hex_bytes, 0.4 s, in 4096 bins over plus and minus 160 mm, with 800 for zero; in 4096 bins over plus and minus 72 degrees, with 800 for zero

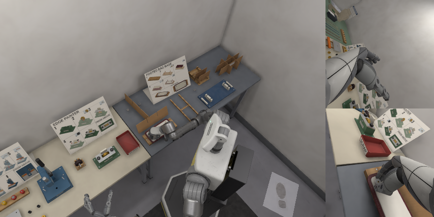R 6 1690 818, 1 100 2, -98 0 21, 18, tips 16 32 135, 25 67 135, 7 66 136, -11 47 60. L -270 1247 280, -19 -17 97, 98 -2 19, 104, tips 9 10 133, 25 -112 135, 7 -113 135, -11 -113 131. Base. Camera 1735, 4 84 54, 100 -4 0

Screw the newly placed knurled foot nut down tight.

80B7FC8078037FC24EBFA7ED7B97F87FF82A7FD80683D8058007F281A7FE7FB7FD800800800000800800800800800800800800800800800800800800800
